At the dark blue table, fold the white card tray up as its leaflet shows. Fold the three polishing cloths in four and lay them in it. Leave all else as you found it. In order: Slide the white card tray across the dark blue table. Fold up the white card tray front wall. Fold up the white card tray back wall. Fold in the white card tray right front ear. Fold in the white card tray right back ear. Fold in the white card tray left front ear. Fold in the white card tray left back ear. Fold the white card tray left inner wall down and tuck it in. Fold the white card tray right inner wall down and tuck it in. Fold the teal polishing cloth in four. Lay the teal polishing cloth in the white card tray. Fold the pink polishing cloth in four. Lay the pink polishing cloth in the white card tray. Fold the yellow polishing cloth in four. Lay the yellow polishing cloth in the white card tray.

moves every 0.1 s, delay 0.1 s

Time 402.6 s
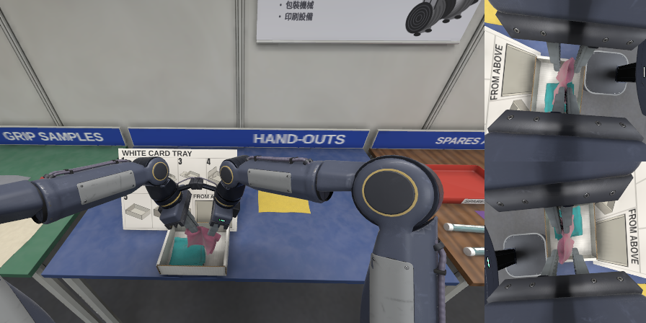C537 R477639352466594500501500600031e552554305 L465639352534594500500500400003e407556290

hold
hold
hold
hold
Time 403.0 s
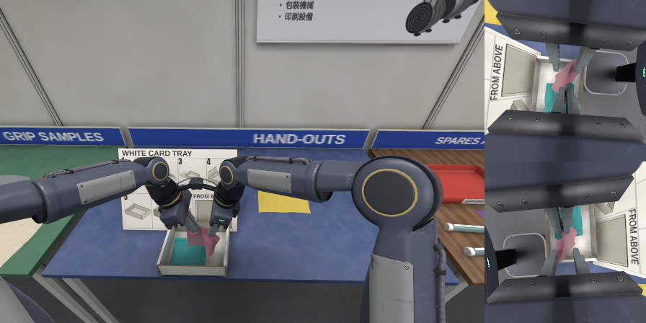C537 R477639352466594500501500600031e552554305 L465639352534594500500500400003e407556290

hold
hold
hold
hold
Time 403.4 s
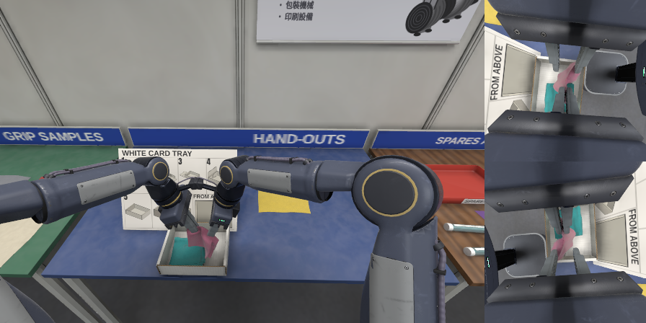C537 R477639352466594500501500600031e552554305 L465639352534594500500500400003e407556290

hold
hold
hold
hold
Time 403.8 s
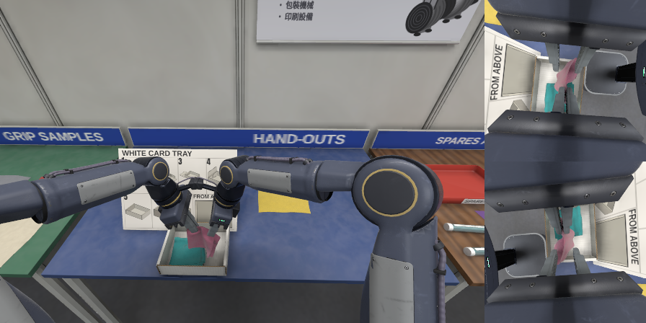C537 R477639352466594500501500600031e552554305 L465639352534594500500500400003e407556290

hold
hold
hold
hold
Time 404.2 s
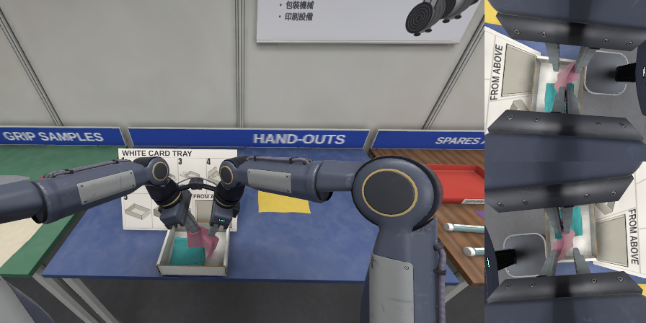C537 R477639352466594500501500600031e552554305 L465639352534594500500500400003e407556290

hold
hold
hold
hold
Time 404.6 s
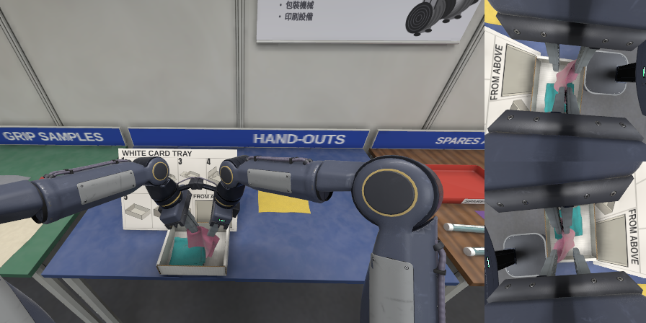C537 R477639352466594500501500600031e552554305 L465639352534594500500500400003e407556290

hold
hold
hold
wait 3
R502498498500501502504
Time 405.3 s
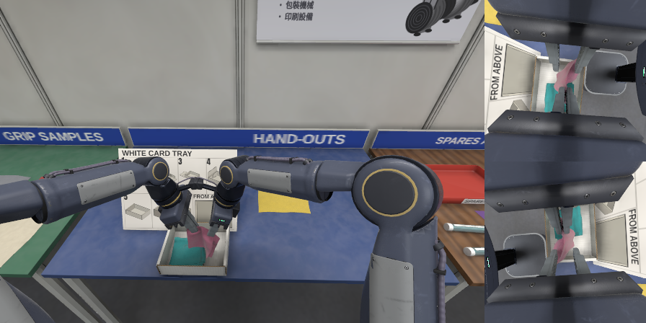C537 R477639352466594500501500600031e552554305 L465639352534594500500500400003e407556290

R503497497500502503513
R504496495500503505500
R504496494500504506515
R505495494501504507500
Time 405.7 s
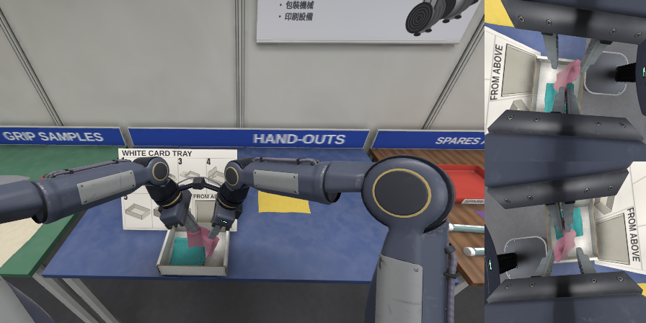C537 R478638351461592501504500600051e555553303 L465639352534594500500500400003e407556290

R505495493501505508500
R504498494501505509500
R503500495501506509500
R503502496502507510500
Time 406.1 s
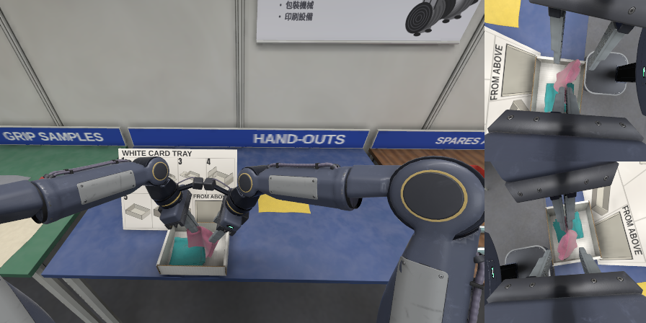C537 R479637349450586506511500599054e561551300 L465639352534594500500500400003e407556290

R502503496502506510500
R502503496502506510500
R503502497502507510500
R503502496502507510500
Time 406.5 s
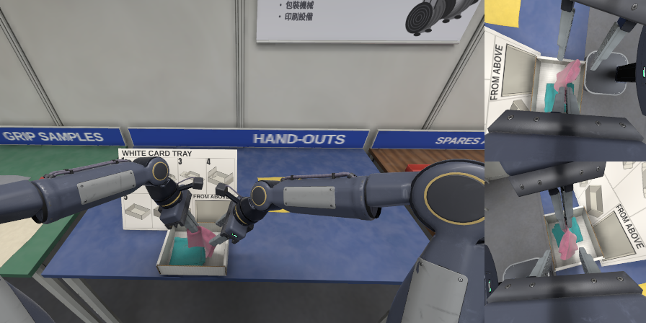C537 R480639348439578514521499598054e568552298 L465639352534594500500500400003e407556290

R502502496502506510500
R501504497502505509500
R499505498501504507500
R494508500501502504500
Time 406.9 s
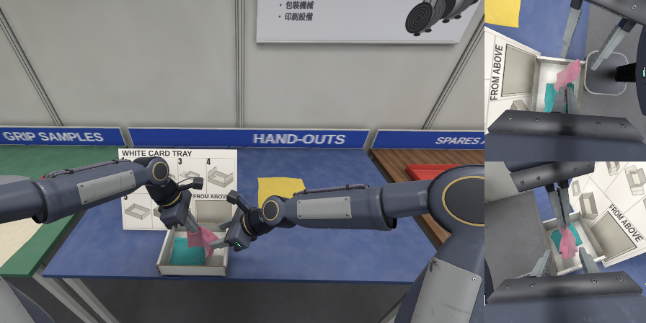C537 R481640347431569522530500595054e576555299 L465639352534594500500500400003e407556290

R489511502
R488511503
R490508502
R495504501
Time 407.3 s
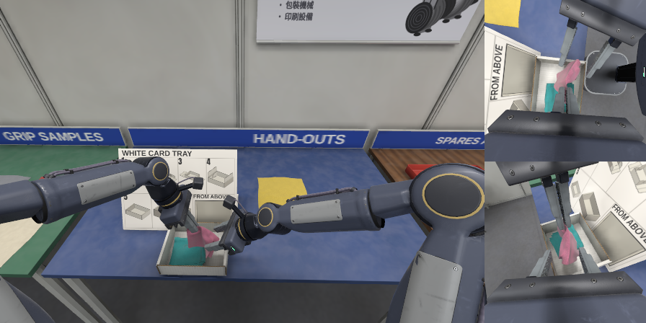C537 R476645348429567523531500595054e574559304 L465639352534594500500500400003e407556290

hold
hold
R501499499500500500493
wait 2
R500499499
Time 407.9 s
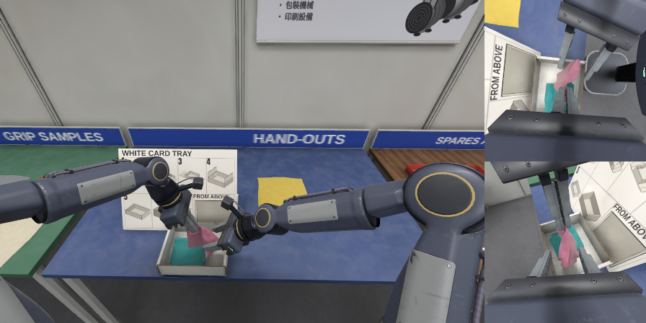C537 R476645348429567523531500595054e573559305 L465639352534594500500500400003e407556290

R500499499500500500493
hold
R500499499500500500493
hold
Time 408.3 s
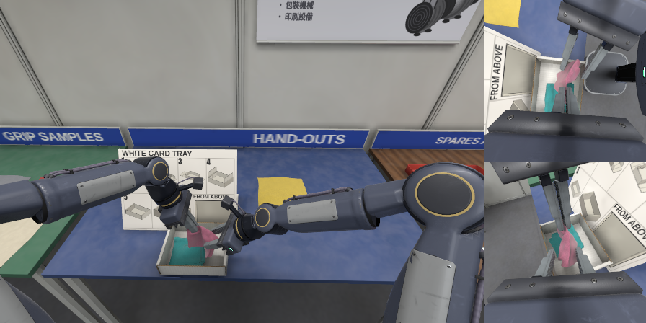C537 R476645348429567523531500595035e573559305 L465639352534594500500500400003e407556290

R501500499500500500493
R501500499
R500499499500500500497
R500499499
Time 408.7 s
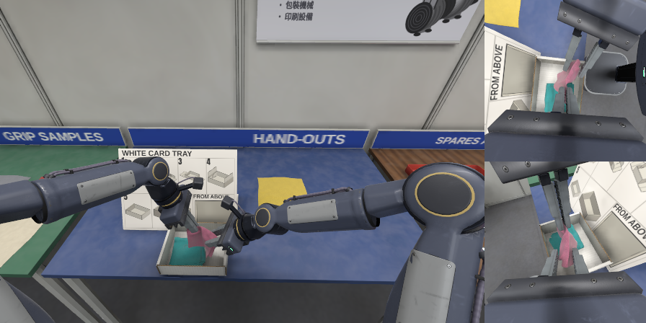C537 R476645348429567523531500595024e573559305 L465639352534594500500500400003e407556290

hold
R501500499500500500493
hold
R500499499500500500493
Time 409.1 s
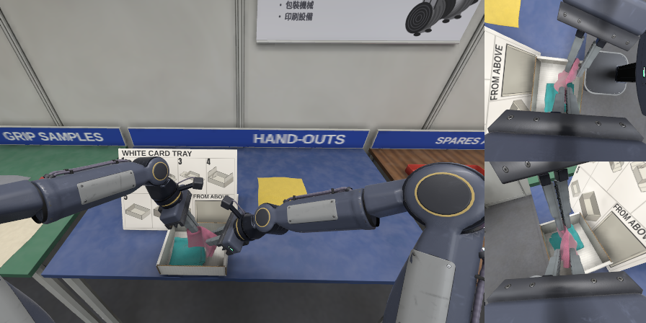C537 R476646348429567523531500595017e573559305 L465639352534594500500500400003e407556290

hold
R500499499500500500496
hold
R501499499501500500497
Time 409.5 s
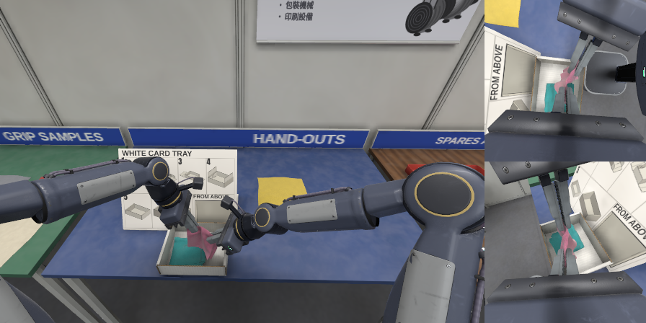C537 R476645348429567523531500595004e573559305 L465639352534594500500500400003e407556290

hold
hold
hold
hold
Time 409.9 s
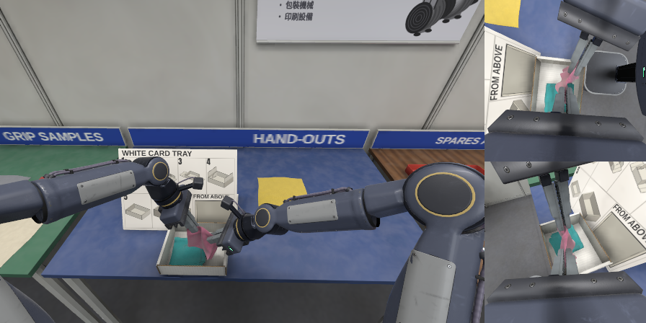C537 R476645348429567523531500595004e573559305 L465639352534594500500500400003e407556290

hold
hold
R500499499499499498500
R500498500499497495500
R501496502499495492500
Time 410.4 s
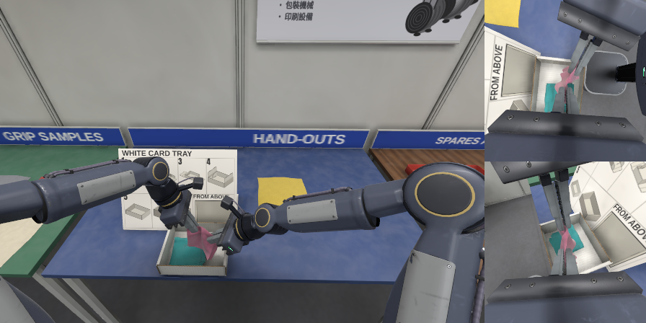C537 R476645348430568523531500595004e572559305 L465639352534594500500500400003e407556290

R502494503498493490500
R502493503498492487500
R502493503498491486500e473489494
R502492503498490485500e473492496
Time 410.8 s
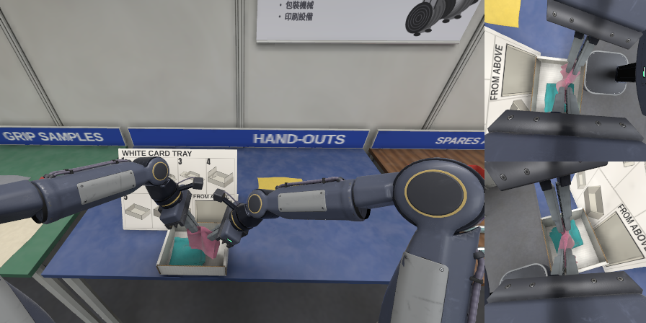C537 R476644350439578514521499598004e565554303 L465639352534594500500500400003e407556290

R503492503498491485500e477497500
R503493503498492486500
R503494503498493488500
R502495502499494491500
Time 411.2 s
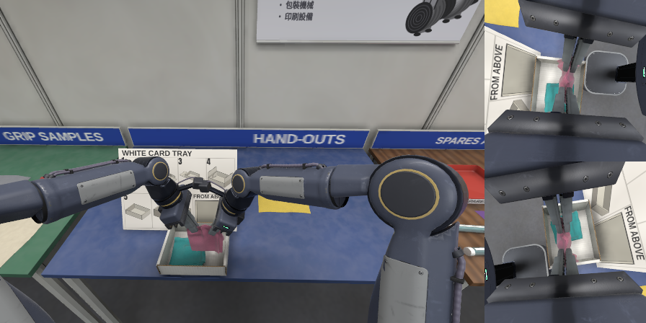C537 R477640351456590504508499600004e555552302 L465639352534594500500500400003e407556290

R502496500499495493500
R501498497 L501499497500500501500
R500499494499499499500 L500499494
R500499491498500500500 L500499490499500500500
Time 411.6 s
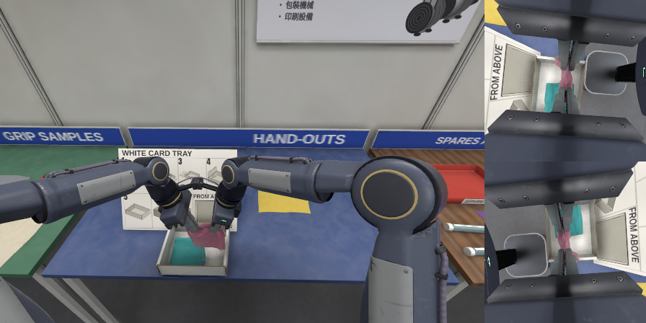C537 R478639352466594500501501600004e551552303 L465639352534594499500500400003e407556290

R500499487498500500500 L500499487498500500500
R500499484497500500500 L500499485497500500500
R500498482497500500500 L500498481497500500500
R500498479496500500500 L500498479496500500500
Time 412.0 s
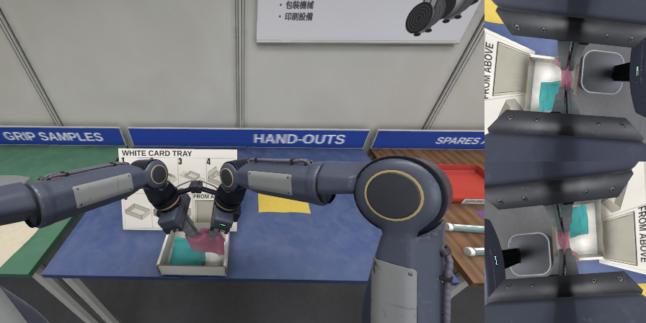C537 R478639347466594497501504600004e551551301 L465639347534594497500497400003e407554287

R500498477496500500500 L500498477496500500500
R500499475495499500500 L500499476495500500500
R499498474495499501500 L500499474495500500500
R500499474495500501500 L500499473495500500500
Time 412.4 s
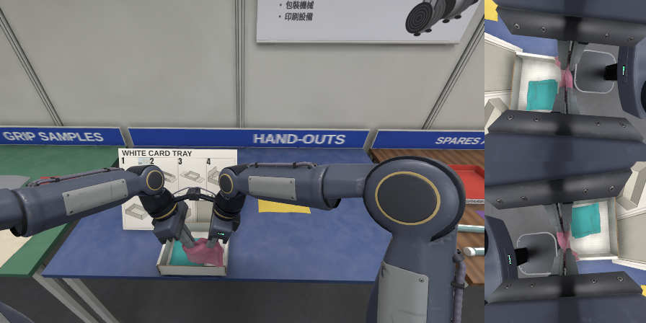C537 R477638338466594491501510600004e552549299 L464639338534594491500491400003e407552282

R500500474495500500500 L500500474495500500500
R500501475495500500500 L500501475495501500500
R500503476495500500500 L501502477496501500500
R501505480496500500500 L501505480496500500500
